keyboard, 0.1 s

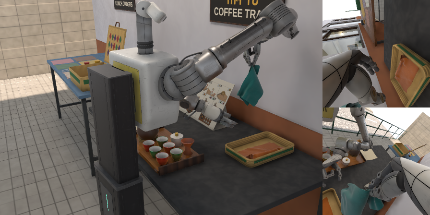R 430 375 1547, 1 100 1, -84 0 54, 0, tips 17 40 136, 27 53 135, 8 54 136, -11 47 60. L 305 646 1456, 78 50 39, -45 0 89, 59, tips 12 -14 134, 26 -89 135, 7 -89 135, -11 -44 71. Base. Camera 828, -1 36 93, 100 4 0

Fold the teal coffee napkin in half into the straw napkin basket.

-
